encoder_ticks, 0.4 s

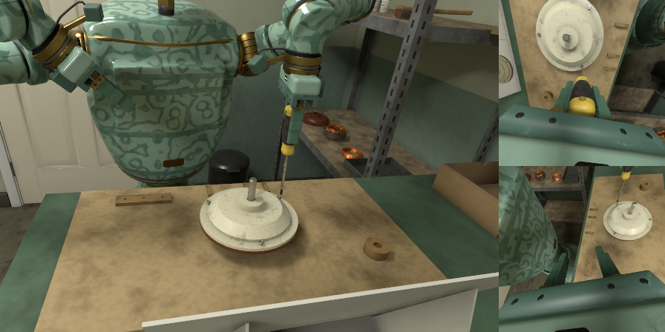R joints 92 65 -50 132 -78 90 -54, 351 -139 254, -11 69 -71, 99 16 0, 50. L joints 143 32 -117 101 152 -99 162, 491 153 217, 0 1 -100, -95 30 1, 33. Torso joints 227. Base. Camera 997 -196 471, -77 41 -48, 42 90 9
3096,2784,1475,3547,1157,3072,1431,50,3674,2411,722,3203,3780,926,3891,33,227,0,0,2048

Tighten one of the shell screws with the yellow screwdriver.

3096,2785,1475,3546,1157,3072,1431,50,3642,2416,752,3208,3760,917,3801,23,227,0,0,2048
